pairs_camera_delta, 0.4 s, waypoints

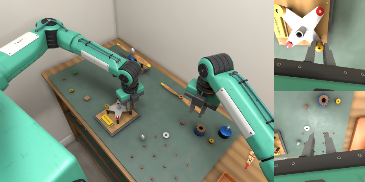R 215 75 682, -2 67 74, 78 47 -41, 25. L -29 71 855, -1 67 74, 84 -40 37, 19. Base. Camera 769, 1 -67 -74

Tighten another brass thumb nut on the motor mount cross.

R: position x=+0 y=+0 z=+0 rotation rx=+0.0 ry=+0.1 rz=-0.1 | L: position x=+0 y=-1 z=+0 rotation rx=-0.8 ry=+35.1 rz=+39.0 grip=-19 | base forward=+0 left=+0 turn_left=+0.0
